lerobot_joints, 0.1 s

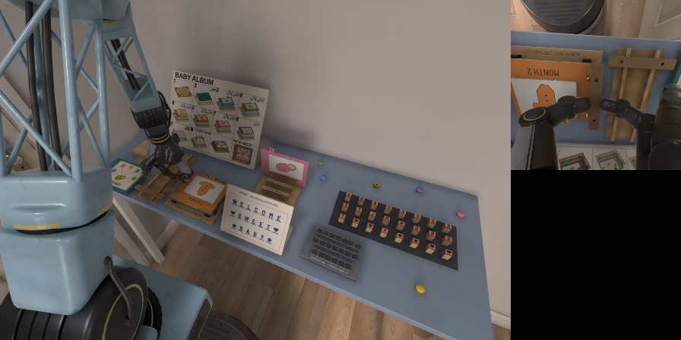R joints -13 32 15 127 -20 23 -41, 520 216 862, 0 0 -100, 9 100 0, 12, tips 0 -20 158, 30 117 164, 0 16 161, -30 116 164. Torso joints 506. Base. Camera 51 -281 1540, 63 26 -73, 34 -94 -4
{"j1.pos": -12.5, "j2.pos": 32.2, "j3.pos": 14.8, "j4.pos": 126.7, "j5.pos": -20.3, "j6.pos": 23.5, "j7.pos": -40.6, "grip.pos": 8, "thumb_x.pos": 0.0, "thumb_y.pos": -20.0, "thumb_z.pos": 158.1, "index_x.pos": 30.3, "index_y.pos": 116.9, "index_z.pos": 163.8, "middle_x.pos": 0.0, "middle_y.pos": 15.7, "middle_z.pos": 160.6, "ring_x.pos": -30.3, "ring_y.pos": 116.0, "ring_z.pos": 163.9, "t1.pos": 506.2, "forward.pos": 0.0, "left.pos": 0.0, "turn_left.pos": 0.0}

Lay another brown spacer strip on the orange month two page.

{"j1.pos": -12.0, "j2.pos": 32.2, "j3.pos": 14.9, "j4.pos": 126.8, "j5.pos": -20.4, "j6.pos": 23.4, "j7.pos": -41.1, "grip.pos": 0, "thumb_x.pos": 0.0, "thumb_y.pos": -18.2, "thumb_z.pos": 157.4, "index_x.pos": 30.3, "index_y.pos": 119.8, "index_z.pos": 161.2, "middle_x.pos": 0.0, "middle_y.pos": 13.6, "middle_z.pos": 159.1, "ring_x.pos": -30.3, "ring_y.pos": 115.7, "ring_z.pos": 164.1, "t1.pos": 506.2, "forward.pos": -0.2, "left.pos": 0.0, "turn_left.pos": 0.0}
